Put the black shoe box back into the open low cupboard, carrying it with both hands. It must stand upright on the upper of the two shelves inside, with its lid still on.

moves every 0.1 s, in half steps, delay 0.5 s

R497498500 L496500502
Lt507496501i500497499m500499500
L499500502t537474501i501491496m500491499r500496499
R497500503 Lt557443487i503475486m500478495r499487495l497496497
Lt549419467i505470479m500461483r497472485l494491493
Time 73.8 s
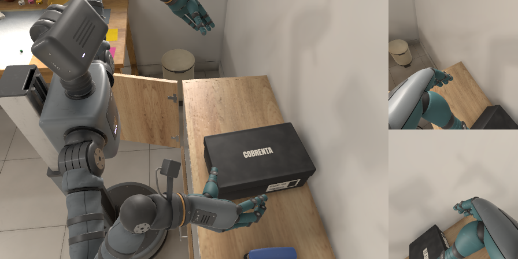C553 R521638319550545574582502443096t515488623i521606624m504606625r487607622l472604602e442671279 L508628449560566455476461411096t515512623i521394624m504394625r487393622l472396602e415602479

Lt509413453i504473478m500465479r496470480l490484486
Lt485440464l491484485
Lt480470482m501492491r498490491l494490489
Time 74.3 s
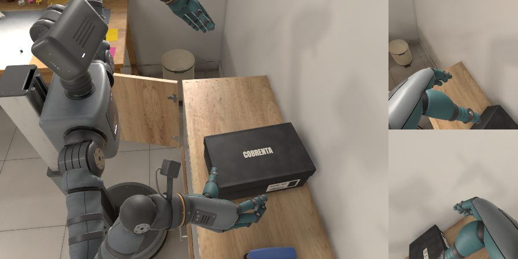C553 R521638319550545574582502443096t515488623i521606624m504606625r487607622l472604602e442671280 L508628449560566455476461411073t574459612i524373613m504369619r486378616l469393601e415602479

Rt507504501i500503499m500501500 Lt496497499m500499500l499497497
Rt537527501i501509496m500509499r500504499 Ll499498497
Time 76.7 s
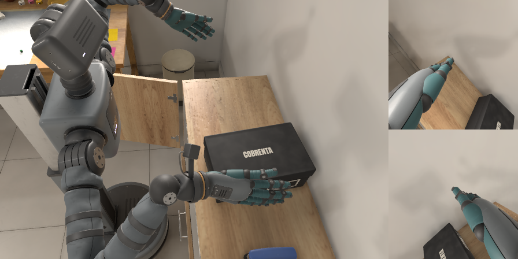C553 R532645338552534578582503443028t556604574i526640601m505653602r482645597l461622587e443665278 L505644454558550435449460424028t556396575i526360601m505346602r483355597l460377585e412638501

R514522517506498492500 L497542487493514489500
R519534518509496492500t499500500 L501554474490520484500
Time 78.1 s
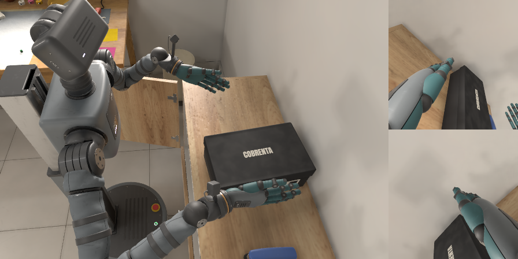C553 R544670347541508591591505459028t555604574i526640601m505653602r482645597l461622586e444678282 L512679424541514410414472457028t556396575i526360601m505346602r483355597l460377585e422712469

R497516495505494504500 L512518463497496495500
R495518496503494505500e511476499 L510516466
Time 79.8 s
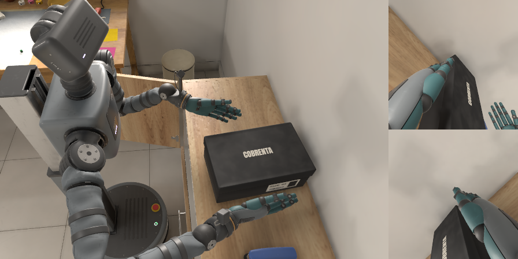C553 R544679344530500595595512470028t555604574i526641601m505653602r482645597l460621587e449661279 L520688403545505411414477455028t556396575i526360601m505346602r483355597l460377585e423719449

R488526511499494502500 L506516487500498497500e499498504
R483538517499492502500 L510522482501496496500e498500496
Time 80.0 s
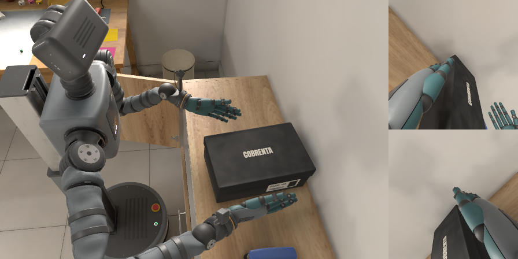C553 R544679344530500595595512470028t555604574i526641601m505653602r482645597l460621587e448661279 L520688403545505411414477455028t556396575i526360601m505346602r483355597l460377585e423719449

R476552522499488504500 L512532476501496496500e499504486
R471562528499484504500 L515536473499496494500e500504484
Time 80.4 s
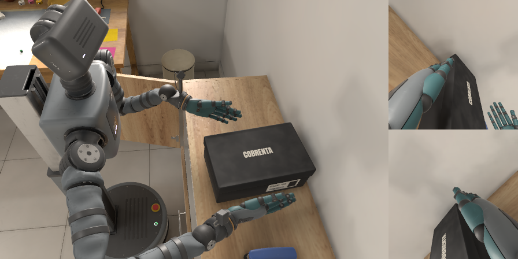C553 R543683345527501596596512473028t555604574i526641601m505653602r482645597l460622587e449661279 L521691401546505412414478454028t556396575i526360601m505346602r483355597l460377585e423719449

R476552535499490504500 L512534471e503504474
R482540531499494502500 L508528475501498498500e502504473
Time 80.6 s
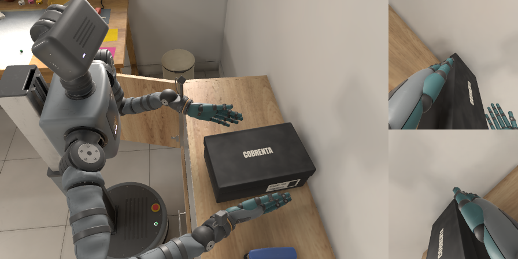C553 R540689348522502598597514478028t555604574i526641601m505653602r482645597l460622587e450663280 L523695398548504412414480452028t556396575i526360601m505346602r483355597l460377585e422719448

R488524524 L503520481e499502479
R493512515500498500500 L501514490e500500487
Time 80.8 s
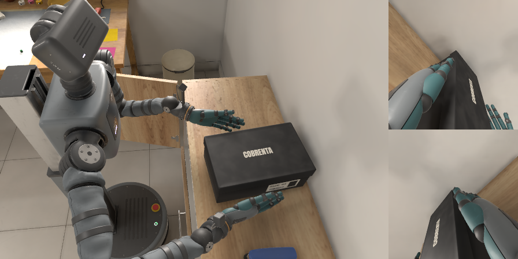C553 R538695351518502598597515482028t555604574i526641601m505653602r482645597l460622587e452665281 L525698395549503413414481452028t556396575i526360601m505346602r483355597l460377585e422720446

R496506507 L498506496e502500494
Le503500497
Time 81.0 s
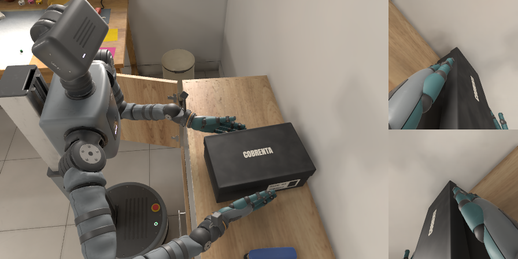C553 R534702355513503599598517487028t555604574i526641600m505653602r482645597l460622587e453668282 L527702391550503413415483451028t556396575i526360601m505346602r483355597l460377585e422720444

hold
hold
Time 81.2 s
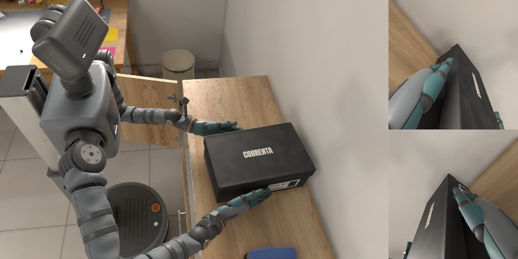C553 R534704357513503599598517487028t555604574i526641600m505653602r482645597l460622587e454670283 L527704389550503414415483450028t556396575i526360601m505346602r483355597l460377585e422720441

hold
hold
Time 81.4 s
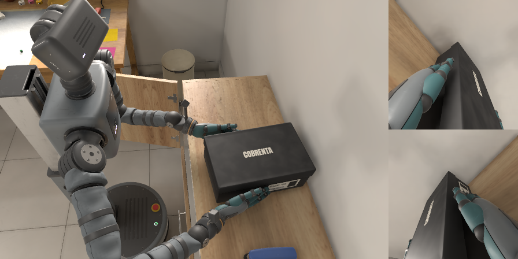C553 R534705358512502599598517488028t555604574i526641600m505653602r482645597l460622587e454671283 L527705389550503414415483450028t556396575i526360601m505346602r483355597l460377585e422720440

hold
R497498500
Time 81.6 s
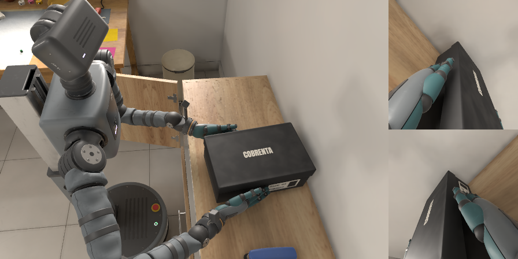C553 R534705358512502599598517488028t555604574i526641600m505653602r482645597l460622586e455671283 L527705389550503414415483450028t556396575i526360601m505346602r483355597l460377585e422720440

L499500502
R499498502l500501499
hold
R497498503l500501498
R494498510498494499500l500502498 L499498492498504499500
R492498519498490499500 L498498483498510499500
R492498519500488500500l500501499 L498498483498512499500
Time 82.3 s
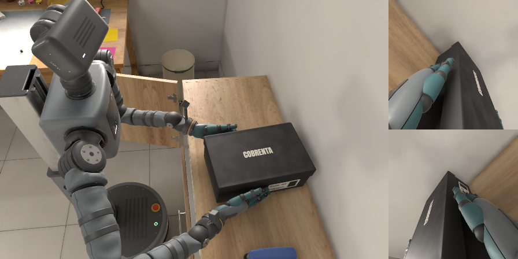C553 R534705357512502599598517488028t555604574i526641600m505653602r482645597l460623586e454670283 L527705389550503414415483450028t556396575i526360601m505346602r483355597l460377585e422720440

R492500516500488500500l500501498 L497498487498510499500m500499499
R490500518500490500500i500501498 L497498487500508500500i501499498m500500499
R490498518m499497504 L497498487500508500500
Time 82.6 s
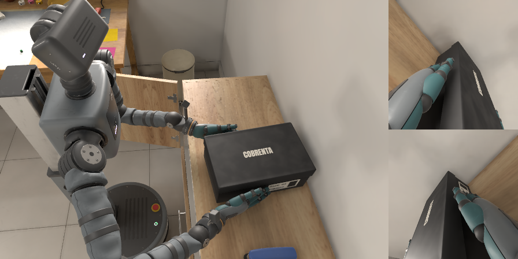C553 R533705358511503599598517488028t555604574i526641600m505653602r482645597l460622586e455670283 L527705388550503413415483450028t556396575i526360601m505346602r483355597l460377585e423720441

R490498518i500500499r500498502l500501499 Lm500502502r499502502
Ri500499501m499495506l499502498 L497498487i501500499m500504504r499503503
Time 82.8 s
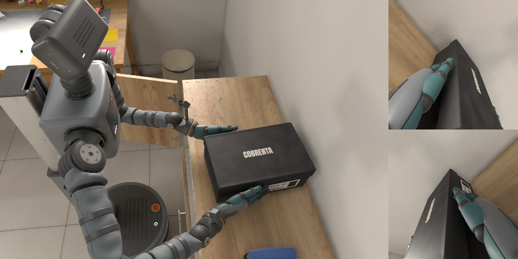C553 R533705359508503600598516492029t555604574i527642599m505654601r482645597l460623585e456670284 L527705386546503411413483454029t556396575i526358599m505346601r483355597l460377585e425720443

R490498518i500499500r500497503 Li501501500
Ri500499501r500497504l499501498 L496498486i501500499r500503504
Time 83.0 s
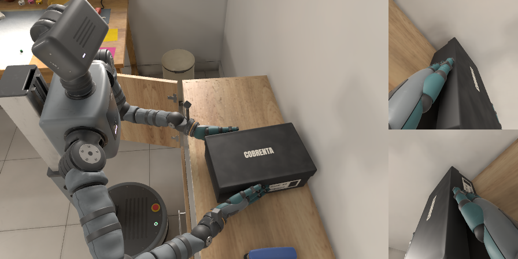C553 R533705360505504600599516494031t555604574i527644596m505656598r483646596l461622586e457670284 L527705386545503411412483456032t556396575i526356596m505344599r483353595l460377585e425720444

R491498521i500499500m499494507 Li501501499m499504504
Ri499498500m499493508r499496504 Li501500498m499504504
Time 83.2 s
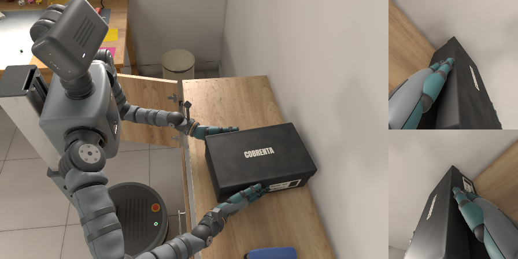C553 R533705360505504600598516494032t555604574i527645595m505657598r483647595l461622587e456670284 L527705386544503410412484456031t556396575i526356596m505344599r483353595l460377585e426720444

Ri500500499 L497496487i501500498m499503502r499503504
Ri500500498m498492509r499496505l500502498 Li501499496m499504503r499503503
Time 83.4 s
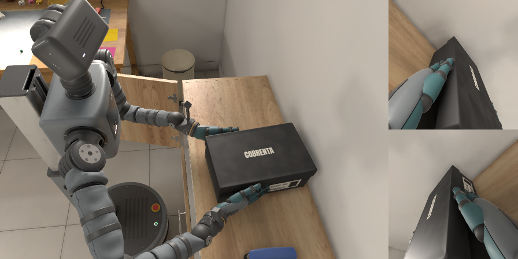C553 R533705360506504600598516494032t555604574i527645595m505656598r483646595l460623585e456670284 L527705385545503411412484455031t556396575i527356596m505344599r482354596l460377585e425720443

Ri500499498m498491510r500496505 Lm499503501r499504504
R490488518i499496502e510492506 L496486489i501498495m499503501e514488514
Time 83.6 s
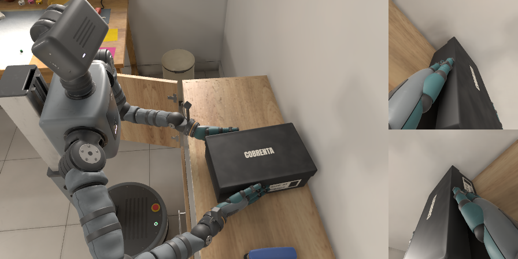C553 R533705360506505600598516493031t555604574i527645595m505656598r483647596l460623586e456670284 L527705385545504411412484455031t556396575i527356596m505344599r483354596l460377585e425720443

R490472518i500500501m499490511l500502498e510476506 L496470489i501502500m499505504e514472514
R489456517i500500503m499489511r500495505e510462506 L495454491i501501500m500505506r500506507e514460512
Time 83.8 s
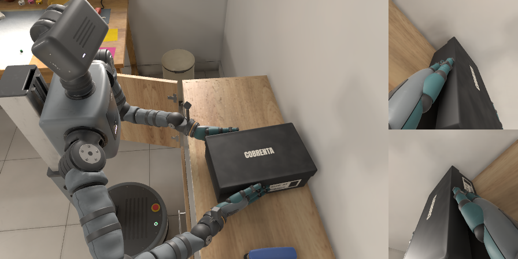C553 R533705360506505600598516493032t555604574i527645594m505656598r482646595l460622587e456670284 L527705385545504411412484455031t556396575i527356596m505344599r483354596l460377585e425720443

R489448517i500499503m500489512r501495505e510456503 L495448491i500501501m500506507e515456510
R490446518i500498503r501495505e509458505 L496448489i500500502m501506508r501507508e515456510
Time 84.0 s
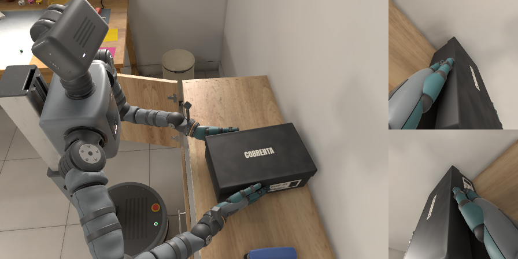C553 R533705360506505600598516493032t555604574i527645593m505656598r482647595l460622586e456670284 L527705385545504411412484455032t556396575i527354594m504343598r482353595l460377585e425720443

R490452518m500489511r502496505e510462506 L499452489r501508509e515456510
R490464518i501500501r502495505e514466509 L496462489i501501503m501507509e513456513
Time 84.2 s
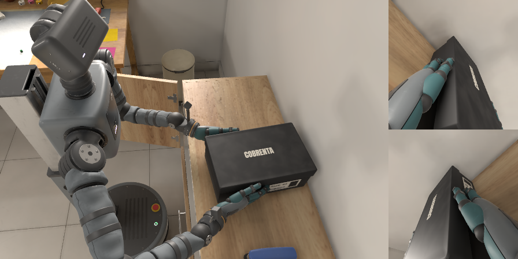C553 R533703360506505600598517493031t555604574i526644594m504656599r481646596l460624585e456667284 L527703385545504411412483455033t555396575i527354591m503343595r481352594l460377585e426717443

R490480518i500499502m501489511r502496505e515480510 L496478489i501502503m501507509r502508509e511468515
Lm501508509r502509509
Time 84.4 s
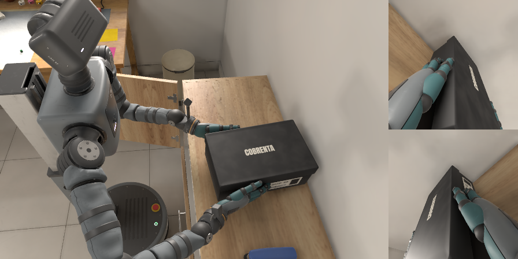C553 R533699360506505600598517493031t555604574i527645595m503655600r481645597l460624584e456662283 L527699385545504411412483455032t555396575i527355591m504343596r481352594l460377585e426713443

Ri500499501m500489511 Li500503504m501508509r502509510
Rm500489511 Li500502503m501509510
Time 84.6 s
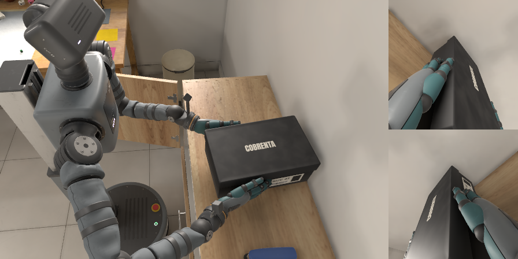C553 R533693360506505600598517493030t555604574i526644596m503655600r481645597l460624584e456657283 L527693385545504411412483455032t555396575i527354592m504343596r481353594l460377585e426708443

Rr502497503 Li500500501m501510511r501509509
Rm500489512 Li500502502
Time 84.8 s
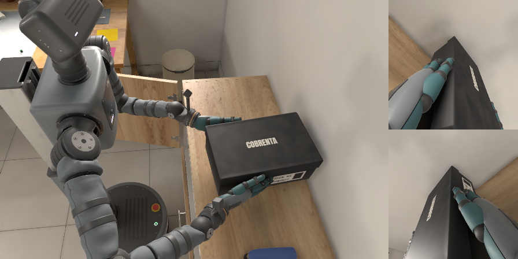C553 R533690360506505600598517493030t555604574i527644596m504654601r482644598l460624584e456654284 L527690385545504411412484455032t556396575i527354593m504344597r481353595l460377585e425704443

R486496523 L493494486i499502502m500507508
R480498525m500488512 L487498487i499501501m500507508r501508508
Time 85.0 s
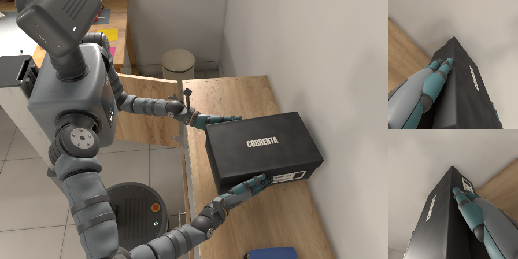C553 R533690360506505600598517493030t555604574i527644597m504654601r482644598l460624584e456654284 L527690385545504411412483455031t555396575i528355595m504345599r482354596l460377585e425704443

R469500528i499498502m500489511 L476500491i499501501
R449506533 L457506498494512498500m501508509
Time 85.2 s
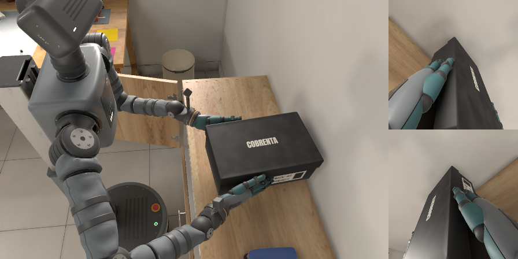C553 R533690360507505600598517493030t555604574i527644596m504654601r482644598l460624584e456654284 L527690386545504411412484455031t555396575i528356596m504345600r482355597l460377585e425705443

R428510539506492499500i499498502m500487513 L438510506494514498500m501508509
R409512547506494499500 L420510512496514499500i500501502r502508508
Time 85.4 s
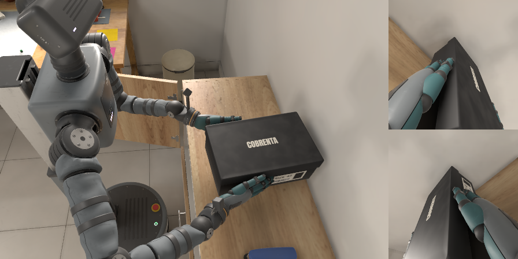C553 R533690360507505600598517492030t555604574i527644596m504655601r483645598l460624584e456654284 L527690386545504411412484455030t555396575i527357597m504346601r482356598l460377585e425705443

R395512551504496498500 L409510513496514499500m501508509
R391510550i499498503r501497503 L403510513494514498500
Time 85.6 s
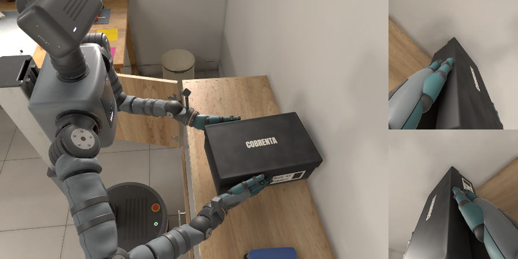C553 R530691361507505600598517492030t555604574i527644596m504655601r483645598l460624584e455654283 L524691387545504411412484455030t555396575i527356596m504346600r482356598l460377585e423705443

R390508551504494498500m500486513 L402508515494516498500m501509509
R391506550506494499500 L400508513i500500501m501508509
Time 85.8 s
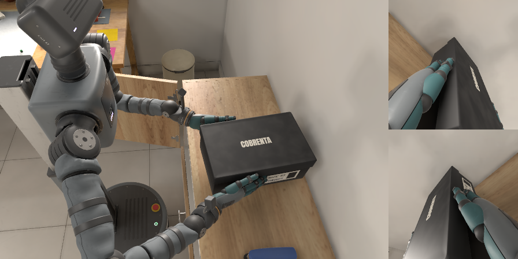C553 R522693363508505600598517491030t555604574i527644596m504654601r483645598l460624584e451655282 L517693389544504410412484456030t555396575i527357596m504346601r482356598l460377585e417704447

R389504548506494499500i500498502 L400506513494514498500
R389502546m500486513 L402502512494516498500i499500500m501509510
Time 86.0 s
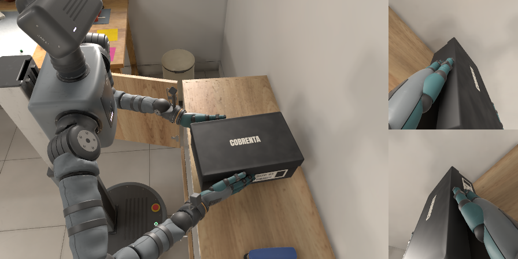C553 R512695366510505599598517489030t555604574i527644596m504654601r483645598l460624584e446656281 L507695392543505410411483457030t555396575i527356597m504346601r482356598l460377585e408702451

R388500544503492500500 L401502509m501507508
R389498540m500486514 L398502506494514498500i499501501r501507508
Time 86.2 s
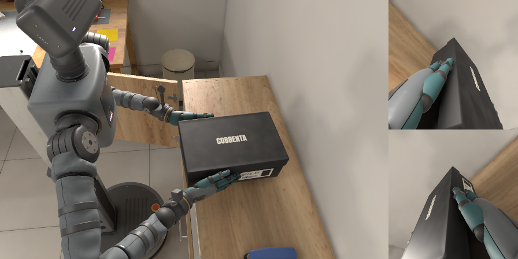C553 R504696368511505599598516488030t555604574i527644596m504654601r483644598l460624584e443656280 L499696394541505409411484458030t555396575i527356597m504346601r482356598l460377585e398698457

R390500536506490499500i499498503r500497504 L397500502494514498500i500501500m501508508
R389500533506490499500 L398498501496514499500i500502501
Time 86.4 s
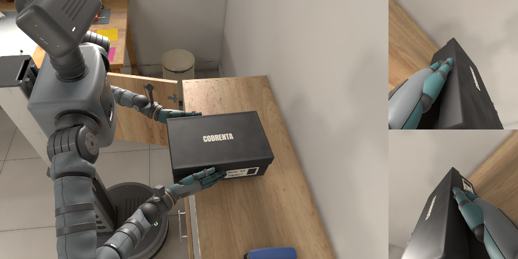C553 R490697372514505599598516485030t555604574i527644597m504654601r483644598l460624584e440656279 L486697398540505408410484460030t555396575i527356597m504345601r483356598l460377585e388691461

R393498531506490499500m500485515r501497504 L402498496494514498500i500500499m501508508r501507508
R414496525i500498502m501484516e486520507 L421496492i500500499m501510510r501506507e517450558
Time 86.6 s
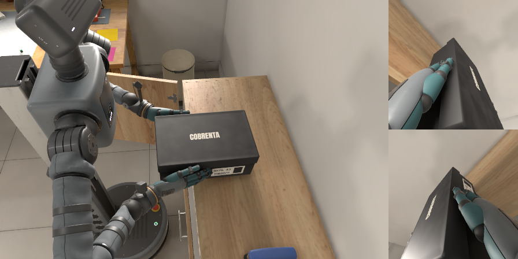C553 R482698374515506599597516484030t555604574i527644596m504654601r483644598l460624584e437657279 L478698400539505408409484461030t556396575i527356597m504345601r483356598l460377585e380683466

R438496521i500497503r501497503 L444498489i500500499r501508509e548474574
R452498520i500498502m501484516r501496504 L456502490i500500499m501511511r502511511e558488571
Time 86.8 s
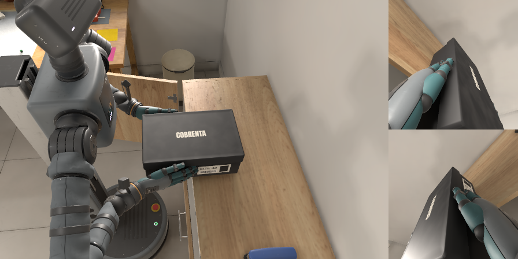C553 R467699376517506598597516483031t555604574i527645596m504655600r482645597l460624584e435659279 L464698402538504408409484462030t556396575i527357597m504345601r482355598l460377585e373673469

R452498520504488501500i500496504m500482516 L458500491497514500500i500500499r502512511e556492557
R441498518m500482517 L449498489i500499497m500511511r501507507e550492549
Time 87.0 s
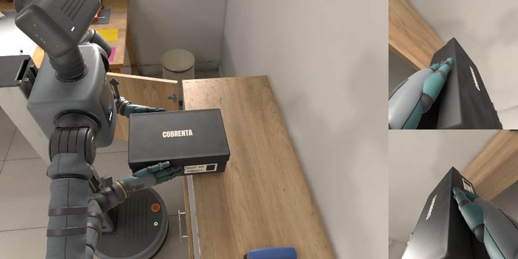C553 R457699378518505598597516481031t555604574i526645595m504655600r482646597l460624584e431662280 L454698403537504407409484463030t556396575i527356597m505345600r482354597l460377585e369664471

R425498515i500496505r501496505 L429498485i500498496r501508507e542490540
R417502512i500496504m500482516 L417502481i500498495r501506506e534496528
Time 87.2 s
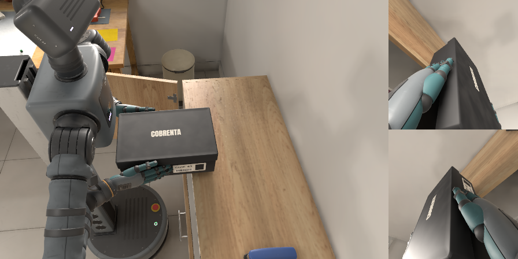C553 R453698378518505598597516481031t555604574i527645595m504655600r482646597l460624584e430664281 L450698403537503407409484463030t556396575i527357597m505345600r483355598l460377585e371660477

R426510511 L426510480i500497494e524508515
R446524512m500482516 L450524482i500497493e519524505
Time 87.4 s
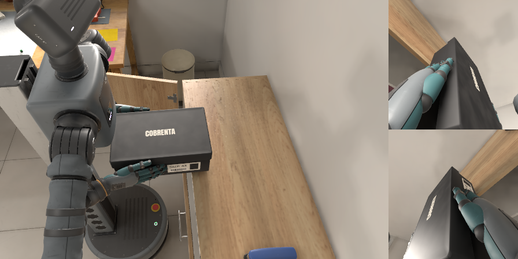C553 R447698378519505598597516480030t555604574i527644596m504655600r482645597l460624584e428665281 L444698404537504407409484463029t556396575i527357598m505346601r483356599l460377585e375658482

R463550513i499497504 L467550483i501500500m501512513e518542497
R476574514i499498503r500498502 L482572485i500502504e520560488
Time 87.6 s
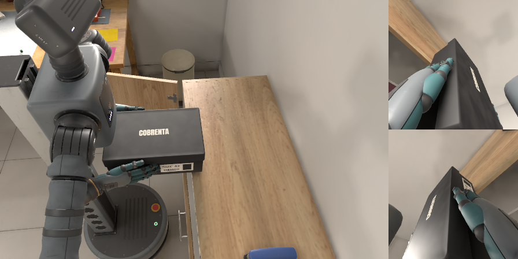C553 R439699378519505598597516480030t555604574i527644596m504654601r482645597l460624584e425666282 L436699404537504407409484463030t556396575i527356597m504346601r483356598l460377585e379656486

R488592514i499497503 L492588485i500503506m501514514r501508508e518568478
R496600515i500498502 L497598485m501514514
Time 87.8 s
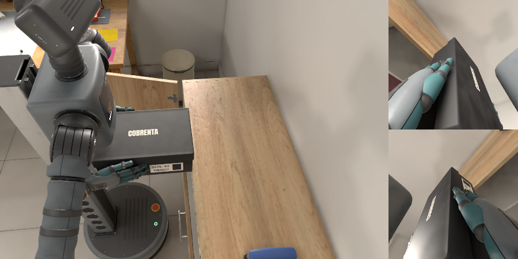C553 R433700378519505598597516481029t555604574i527642597m505653602r483644598l460624584e422668283 L430700403537504407409484463031t556396575i527355594m504345600r482355597l460377585e380656487

R497602516 L500600484
R497598516 L501594483m501514514r501508508
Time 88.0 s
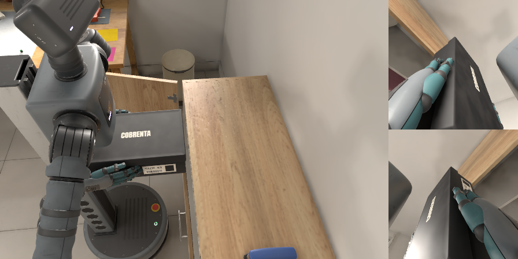C553 R428707377519505598597516481029t555604574i527642598m505653602r483644598l460624584e420671285 L426707403537504407409484463032t556396575i527354592m504344599r482354596l460377585e381660486

R499584517 L501582483i500501501
R499566517i500499502m500483516 L501564483m501515514
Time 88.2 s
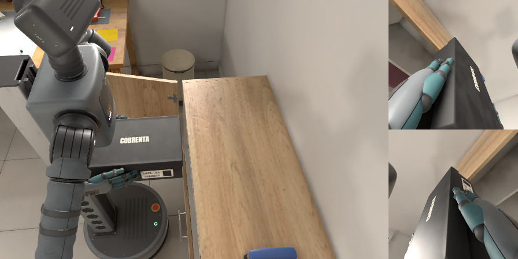C553 R428715377518505598597516481029t555604574i527642598m504653602r482644598l460624584e419676288 L425715403537504407408484463031t556396575i527355595m504345600r482354596l460377585e382667483

R497544516i500499501r501498501 L500542482
R497524516 L500522482i499501501
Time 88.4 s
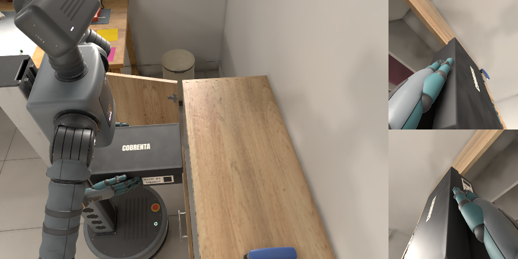C553 R427726377518504598597516481029t555604574i527643598m504653602r482644598l460624584e418682293 L425726403537504407408484463031t556396575i527356596m504345600r482355597l460377585e382674478

Ri500499501 Lr501507507
R497500519i500499501r500499501
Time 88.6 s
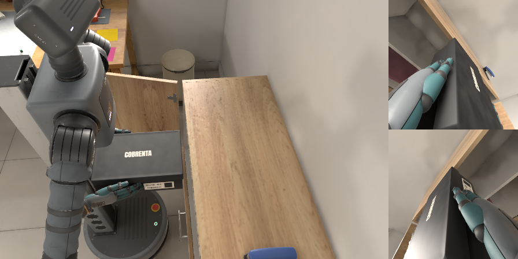C553 R428737377518504598597516481029t555604574i527643598m504653602r482644598l460624584e417686298 L425738403537504407408484463030t556396575i527356596m504346601r482356598l460377585e383680473

Rr500500501 L498496480
hold
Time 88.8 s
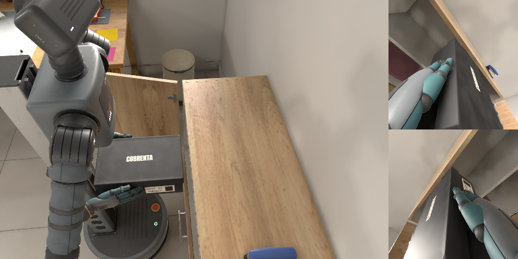C553 R428742377518505598597516482029t555604574i527643598m504654602r482644598l460624584e417689301 L425742403537504407408484463030t556396575i527356597m504347602r482356599l460377585e384683470

R496500517m500483516r501499502 L498498480
R496510517r501498503e512518502 L500508482i501500500r501506506e506516499
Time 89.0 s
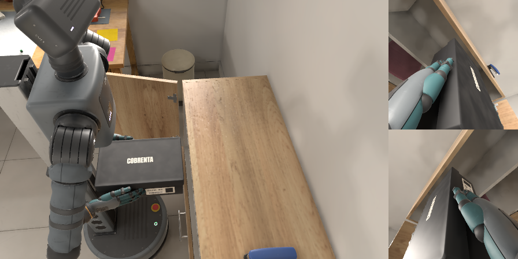C553 R428742377518505598597516481029t555604574i527643597m504654602r483644597l460624584e417690301 L425743403537504407408484463029t556396575i527357597m504347602r482357599l460377585e384684469

R496526517e512534502 L500524482e504532501
R496540517e510546503 L500538482e508546499
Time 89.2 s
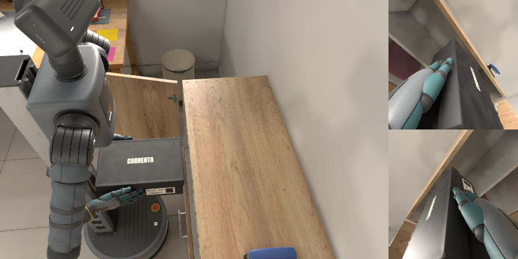C553 R428742377518505598597516481030t555604574i527644597m504654601r482645597l460624584e417690301 L425743403537504407408484463029t556396575i526357597m504347602r482357599l460377585e384684470

R494548516e508550509 L500548482m500513513r501505506e512554495
R496546517r500497503e509548508 L500546482e513552497
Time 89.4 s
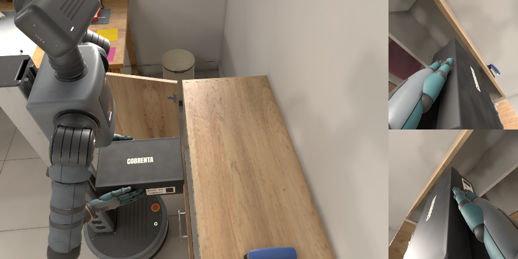C553 R428743377518505598597516481030t555604574i527644596m504654601r483645597l460624584e417690302 L425743403536504407408484463029t556396575i526357597m504347602r482357599l460377585e384684469

R496540517e507544504 L498538480r501504505e510548501
R496536517m500483515r500498502e507542501 L500534482e507544504
